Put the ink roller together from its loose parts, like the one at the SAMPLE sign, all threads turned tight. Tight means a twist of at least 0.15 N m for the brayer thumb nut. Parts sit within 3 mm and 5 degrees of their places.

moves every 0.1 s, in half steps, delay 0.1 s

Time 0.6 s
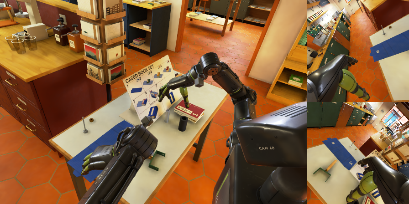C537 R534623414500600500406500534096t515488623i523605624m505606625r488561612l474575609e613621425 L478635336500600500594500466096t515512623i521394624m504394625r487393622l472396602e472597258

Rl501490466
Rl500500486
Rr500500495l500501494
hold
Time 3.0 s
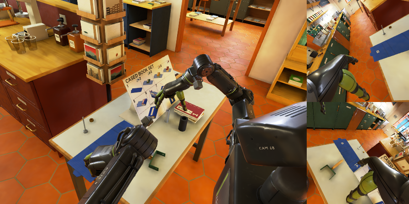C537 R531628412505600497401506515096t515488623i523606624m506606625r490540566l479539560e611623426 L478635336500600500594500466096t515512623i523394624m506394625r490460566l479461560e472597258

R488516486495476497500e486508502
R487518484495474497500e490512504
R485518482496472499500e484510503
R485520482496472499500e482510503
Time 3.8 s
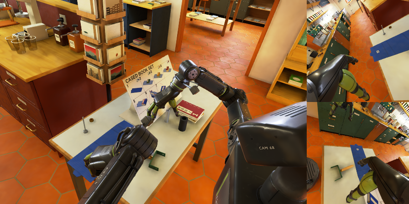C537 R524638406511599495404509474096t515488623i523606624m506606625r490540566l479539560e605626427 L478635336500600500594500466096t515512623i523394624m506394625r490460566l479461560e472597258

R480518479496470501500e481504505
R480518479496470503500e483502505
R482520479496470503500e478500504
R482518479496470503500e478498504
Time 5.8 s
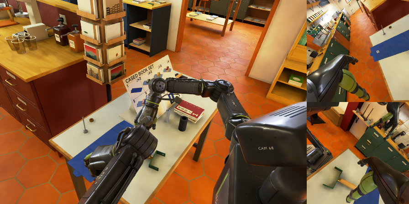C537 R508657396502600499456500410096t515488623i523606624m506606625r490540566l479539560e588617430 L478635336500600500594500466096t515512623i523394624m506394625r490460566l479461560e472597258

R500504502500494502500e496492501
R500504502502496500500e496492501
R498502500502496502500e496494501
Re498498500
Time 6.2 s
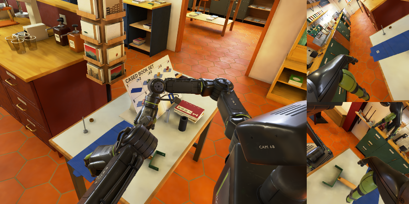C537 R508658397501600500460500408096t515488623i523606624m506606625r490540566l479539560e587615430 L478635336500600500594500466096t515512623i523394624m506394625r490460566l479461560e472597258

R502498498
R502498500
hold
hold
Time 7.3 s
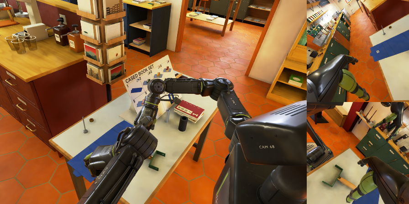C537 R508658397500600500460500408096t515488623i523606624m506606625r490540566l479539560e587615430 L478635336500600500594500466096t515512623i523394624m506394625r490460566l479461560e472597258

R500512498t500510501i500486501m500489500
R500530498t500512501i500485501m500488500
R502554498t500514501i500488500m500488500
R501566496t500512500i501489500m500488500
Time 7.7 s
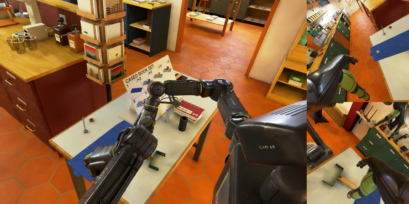C537 R508662397500600500460500408084t515496624i523593626m506597625r490540566l479539560e587615430 L478635336500600500594500466096t515512623i523394624m506394625r490460566l479461560e472597258

R502556498t500512500i501488500m500488500
R502540498t500512500i500495500m500488500
R502520498t500504500i500495500m500495500
Rt500503500m500496500
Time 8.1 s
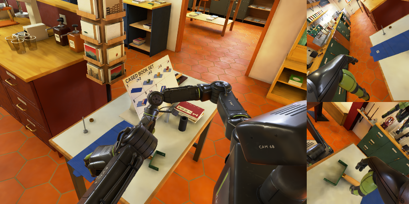C537 R508675397501600500460500408054t515513625i524581625m506581625r490540566l479539560e587618430 L478635336500600500594500466096t515512623i523394624m506394625r490460566l479461560e472597258

R500496498500500502500i500498500
Rt500511499i499495500m500493499r500501498l500500498
R502500498t500503500i500497500m500498500r500501500l500500499
R504510497500502500500t500503500i500496500m500496500
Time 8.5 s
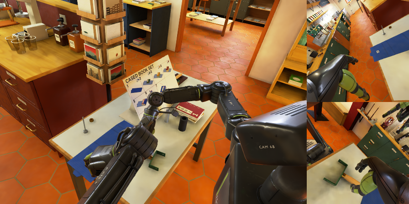C537 R507675397500600500460500408043t515519624i523576626m506576625r490540565l478539559e587619430 L478635336500600500594500466096t515512623i523394624m506394625r490460566l479461560e472597258

R504524497t500505499i500496499m500497499r500500501
R504542499500504500500t501517497i499491499m500491498r500500497l501501498e498504500
R504554499500504500500t500503500i500498500m500498500r500499500l501500501
R504546499t500495501i500502500m500502501r500500501
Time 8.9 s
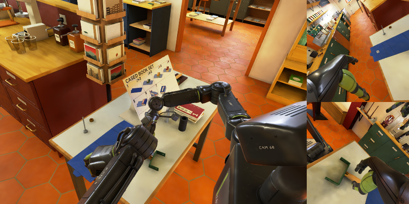C537 R508682397500600500458500409026t516529623i523569625m506570624r490541564l479539558e587619430 L478635336500600500594500466096t515512623i523394624m506394625r490460566l479461560e472597258

R502534498
R499520496
R501510496
R502502498
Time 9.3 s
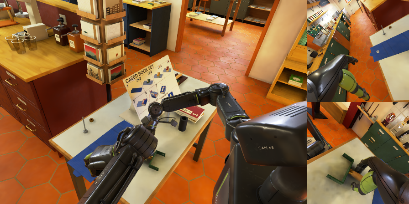C537 R508689397500600500458500409038t515521624i523573625m506573625r490540566l479539560e586621430 L478635336500600500594500466096t515512623i523394624m506394625r490460566l479461560e472597258

hold
hold
hold
R502500498
R502504498
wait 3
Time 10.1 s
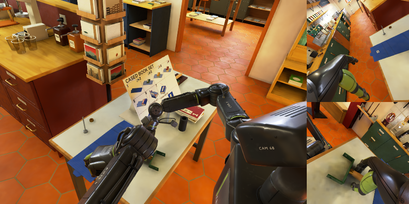C537 R508690397500600500458500409038t515521624i523573625m506573625r490540566l479539560e586622430 L478635336500600500594500466096t515512623i523394624m506394625r490460566l479461560e472597258

R499496496
R499492494
R499490494
hold
R502496498
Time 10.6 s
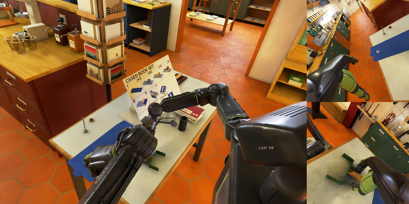C537 R508689397500600500458500409038t515520624i523573625m506574625r490540566l479539560e586622430 L478635336500600500594500466096t515512623i523394624m506394625r490460566l479461560e472597258

hold
Rt500505500i500496500m500495500
hold
Rt500505500m500495500
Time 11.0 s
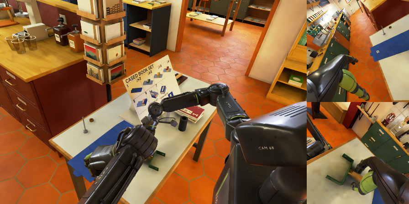C537 R508689397500600500458500409034t515523624i523571625m506571625r490540566l479539560e586622430 L478635336500600500594500466096t515512623i523394624m506394625r490460566l479461560e472597258

Rt500504500i500497500m500495500
Rt500503500i500497500m500495500
Rt500503500i500497500m500495500
Rt500504500i500497500m500495500
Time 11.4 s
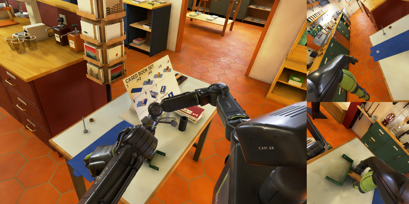C537 R508689397500600500458500409024t516527624i523567625m506565625r490540566l479539560e586622430 L478635336500600500594500466096t515512623i523394624m506394625r490460566l479461560e472597258

Ri500497500m500495500
Rt499499500i500497501m501500500
Ri500497501
Ri500496500m500501499
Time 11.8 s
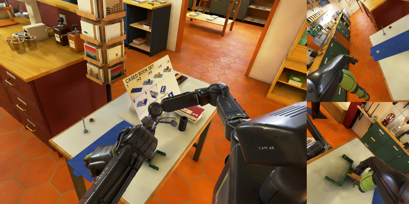C537 R508689397500600500458500409020t516528625i523564625m506562626r490540566l479539560e586622430 L478635336500600500594500466096t515512623i523394624m506394625r490460566l479461560e472597258

Ri500494500
Ri500494500
Rt501507499i500497499m500497500
Rt502520494i499493496m500492497r500500497l500500498
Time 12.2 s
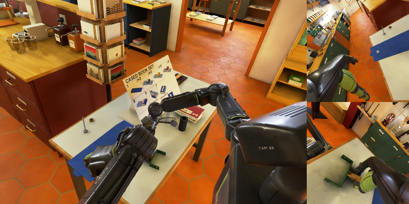C537 R508689397500600500458500409020t515527625i524559626m506563625r490540566l479539560e586622430 L478635336500600500594500466096t515512623i523394624m506394625r490460566l479461560e472597258

Rt503531488i498488494m499487494l500500497
Rt503530488i497485494m499487494r500500497
Rt503529488i497484494m499486494r500500497l501500497
Rr500500497
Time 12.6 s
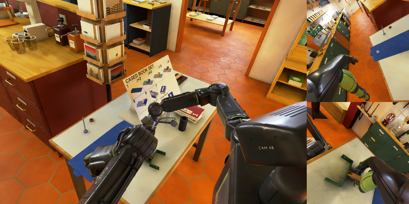C537 R508689397500600500458500409015t515531624i524560625m506561625r490540563l479539557e586622430 L478635336500600500594500466096t515512623i523394624m506394625r490460566l479461560e472597258

Rr500500497l501501498
Rr500500497l500500498
hold
Rr499501497l500500498
hold
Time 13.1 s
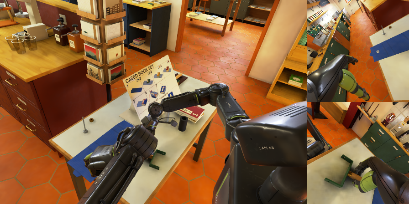C537 R508689397500600500458500409015t515531624i524559625m506561625r491540559l479539553e586622430 L478635336500600500594500466096t515512623i523394624m506394625r490460566l479461560e472597258

hold
R502492498r500501499l500501499
R502484498
R502468498
R502452498m499486493r500501499l500501499
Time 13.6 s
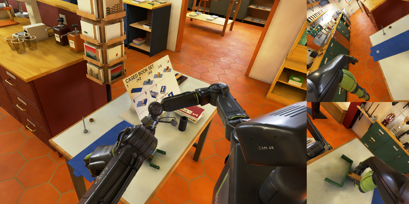C537 R508688397500600500458500409015t515531624i524559625m506562625r490541557l478540552e586621430 L478635336500600500594500466096t515512623i523394624m506394625r490460566l479461560e472597258

R502438498
R500434498
R500446498
R502464498
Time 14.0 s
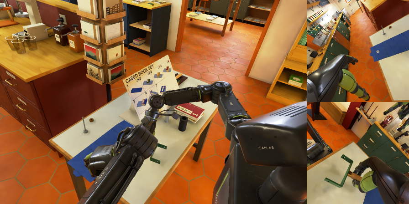C537 R508676397500600500458500409015t515531624i524559625m506561625r490542556l478541551e588619430 L478635336500600500594500466096t515512623i523394624m506394625r490460566l479461560e472597258

R502480498
hold
hold
hold
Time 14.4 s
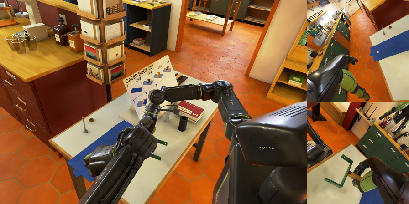C537 R508671397500600500458500409015t515531624i524559625m506561625r490542556l478541551e588618430 L478635336500600500594500466096t515512623i523394624m506394625r490460566l479461560e472597258

R499486496500508500500 L493510509500508500500t500489501i500515501m500512500
R499472496500518500500 L486524525500516500500
R499454494500528500500 L475540543502526500500t500487501i501512500m500512500
R499440492500538500500 L469554556502532502500t500496501i501500500m500502500
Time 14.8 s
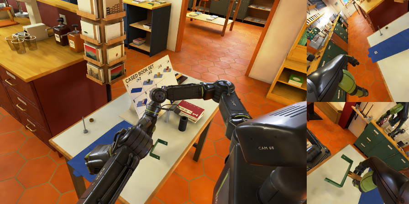C537 R508668396500600500450500413015t515531624i524559625m506561625r490542556l478541551e590617430 L475638340500600499591499459080t515502624i523409625m506405625r490460566l479461560e471599259

R494436487502542500500 L469560556500528502500t501483501i500507501m500509500r500500498l500499498
R491438485502540500500 L472560551500520502500t500497500i500503500m500505500r500500499l500499500
R493454483500530500500 L480548536502510500500t500501499
R493470485500518500500 L487534520t500502499m500502499l500500501
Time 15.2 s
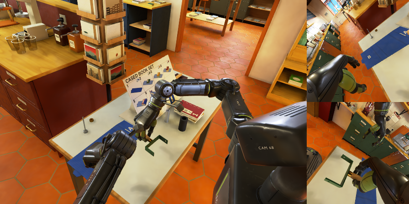C537 R506656394500600500429500429015t515531624i524559625m506561625r490542556l478541551e593615430 L469650351500600499583500444062t516491625i524414626m506412625r490460565l479461559e471608263

R496486488500508500500 L495516507t500485499i499507500m500509499r500500498l500500498
Lt500499500i499500500m501500500r500500501l500501500
L502498498i500498500r500500501
R502496498 L502498498l500500501
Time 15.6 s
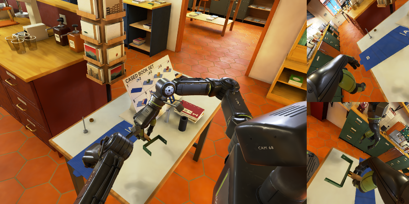C537 R505653393500600500424500436015t515531624i524559625m506561625r490542556l478541551e593614430 L467654354500600500582500443058t515488625i523415626m506416625r490460565l479461559e471611265

Rt504529488i497484493r500501500 Lm500498500
hold
hold
L503496495
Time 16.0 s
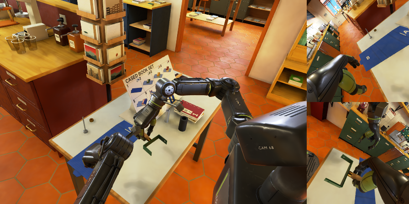C537 R505653393500600500424500435015t515531624i524559625m506561625r490543556l478541551e593614430 L467655354500600500582500443066t515493625i524413626m507413625r490460566l478461560e471611265

hold
hold
hold
B500499497
B501497490
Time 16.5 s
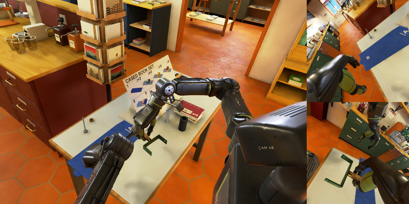C537 R505653393500600500424500435015t515531624i524559625m506561625r490543556l478541551e593614430 L468654354500600500582500443066t515493625i524413626m507413625r490460566l478461560e471611265

B502494479
B503490467
B504487456
B505484447
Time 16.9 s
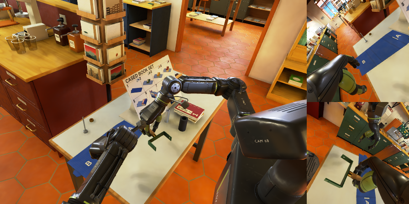C537 R513652401500600500419500441015t515531624i524559625m506561625r490543556l478541551e601614431 L472654365500600500578500437066t515493625i524413626m507413625r490460566l478461560e470611273

B506482439
B506480432
B506479427
B506477424
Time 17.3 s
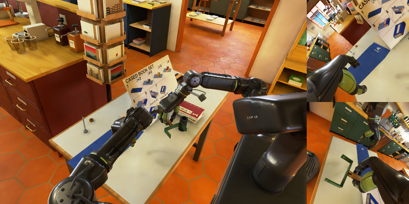C537 R535653420500600500409500458015t515531624i524559625m506561625r490543556l478541551e626614433 L488654392500600500564500423066t515493625i524413626m507413625r490460566l478461560e468611301

L501496496 B506477421
Rt505529488i496484493 B506477421
B507477423
B507478427
